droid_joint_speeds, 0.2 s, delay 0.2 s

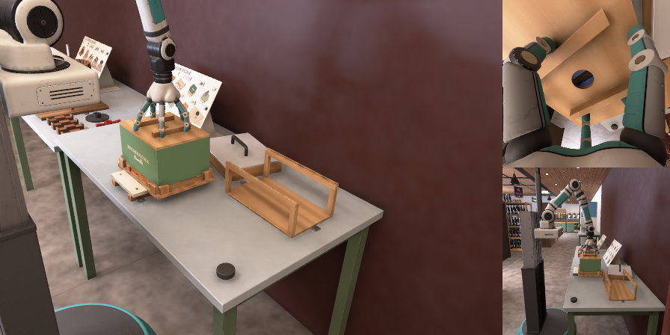R joints -13 35 128 0 17 104, 442 88 211, 0 0 -100, 0 -100 0, 136, tips 0 -79 147, 89 -29 145, 44 59 147, -44 59 147, -89 -29 145. Torso joints 886. Base. Camera -189 -1037 718, 60 65 -46, 75 -65 6

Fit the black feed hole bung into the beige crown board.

[0.00, 0.00, 0.00, 0.00, 0.00, 0.00, 0.07, 0.000, 0.008, 0.001, 0.025, -0.007, -0.020, 0.000, 0.005, -0.002, 0.000, 0.005, -0.002, -0.027, -0.010, -0.020, 0.000, 0.000, 0.000, 0.00]
